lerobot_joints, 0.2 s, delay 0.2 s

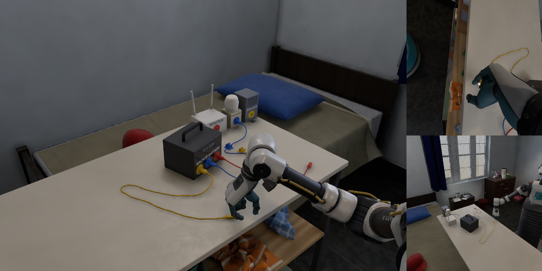R joints 21 46 112 53 -103 -18, 438 -403 38, -26 -27 -93, 77 53 -37, 16, tips 15 25 124, 15 68 125, 7 43 74, -10 40 66, -22 39 60. Torso joints 244. Base. Camera 195 353 767, 39 -77 -51, -89 -45 -1
{"j1.pos": 21.0, "j2.pos": 45.9, "j3.pos": 112.4, "j4.pos": 53.4, "j5.pos": -102.7, "j6.pos": -18.2, "grip.pos": 17, "thumb_x.pos": 15.1, "thumb_y.pos": 24.8, "thumb_z.pos": 124.4, "index_x.pos": 15.3, "index_y.pos": 68.4, "index_z.pos": 125.5, "middle_x.pos": 6.7, "middle_y.pos": 43.1, "middle_z.pos": 73.8, "ring_x.pos": -9.6, "ring_y.pos": 40.1, "ring_z.pos": 65.9, "little_x.pos": -21.7, "little_y.pos": 38.7, "little_z.pos": 59.7, "t1.pos": 243.6, "forward.pos": 0.0, "left.pos": 0.0, "turn_left.pos": 0.0}

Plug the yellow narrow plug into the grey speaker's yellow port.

{"j1.pos": 29.0, "j2.pos": 33.0, "j3.pos": 102.8, "j4.pos": 21.6, "j5.pos": -108.2, "j6.pos": -6.9, "grip.pos": 17, "thumb_x.pos": 15.2, "thumb_y.pos": 24.7, "thumb_z.pos": 124.4, "index_x.pos": 15.2, "index_y.pos": 69.3, "index_z.pos": 125.5, "middle_x.pos": 6.6, "middle_y.pos": 42.7, "middle_z.pos": 73.5, "ring_x.pos": -9.7, "ring_y.pos": 40.0, "ring_z.pos": 65.7, "little_x.pos": -21.5, "little_y.pos": 38.7, "little_z.pos": 59.7, "t1.pos": 243.6, "forward.pos": 0.0, "left.pos": -0.1, "turn_left.pos": 0.0}
